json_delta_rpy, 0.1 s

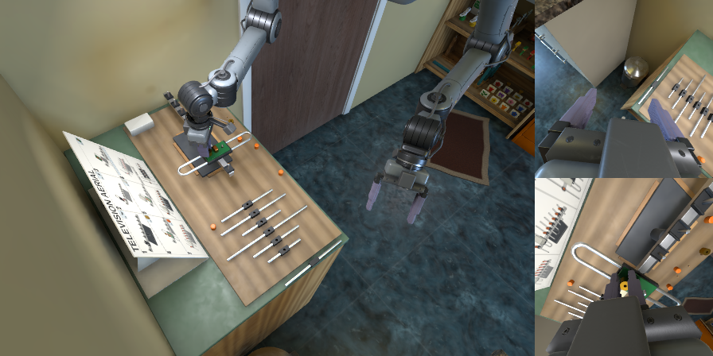R 418 -246 142, 0 0 -100, -93 -37 0, 17. L 372 297 207, 63 11 -76, 17 -98 0, 94. Base. Camera 881 197 967, -48 -24 -84, -50 87 4

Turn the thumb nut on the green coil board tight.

{"right": {"grip": 0.35}}
